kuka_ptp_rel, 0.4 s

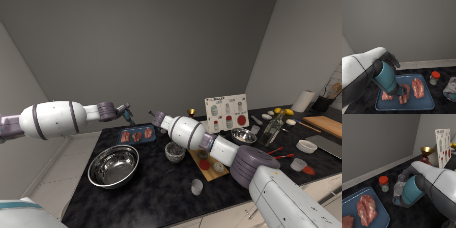R joints 80 -5 -83 72 23 -74 113, 771 348 1016, 21 43 -88, 92 -38 4, 45, tips 21 25 154, 29 89 155, 6 92 155. L joints 75 88 -75 117 34 -55 107, 654 533 1113, 45 -19 -88, -64 -75 -17, 73, tips 22 -11 154, 30 -105 155, 6 -104 155. Torso joints 551. Base. Camera 136 33 1554, 80 31 -51, 37 -93 0

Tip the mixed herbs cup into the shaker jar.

R: PTP_REL {A1 -2.64, A2 -1.32, A3 -1.80, A4 -4.00, A5 -1.50, A6 4.13, A7 2.61}
R: GRIP(41.9)
L: PTP_REL {A1 -0.06, A2 -0.04, A3 -0.06, A4 -0.07, A5 -0.02, A6 0.05, A7 0.01}
L: GRIP(73.5)
